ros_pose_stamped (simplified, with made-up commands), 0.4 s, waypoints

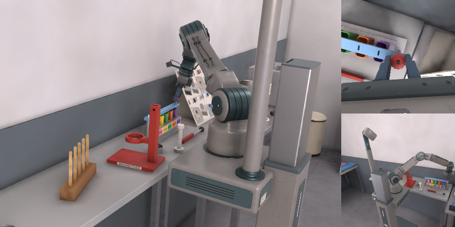R 520 -479 139, 22 10 -97, 39 -92 -1, 29. Base. Camera -437 1356 701, 45 -84 -30, -87 -49 7
pose: {position: {x: 0.5197, y: -0.4786, z: 0.1388}, orientation: {x: -0.973, y: -0.197, z: -0.121, w: 0.027}}
gripper: {position: 0.0285}
base: {forward: 0.0000, left: 0.0000, turn_left: 0.000}

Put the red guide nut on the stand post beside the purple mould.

pose: {position: {x: 0.5205, y: -0.4787, z: 0.1297}, orientation: {x: -0.972, y: -0.197, z: -0.122, w: 0.027}}
gripper: {position: 0.0244}
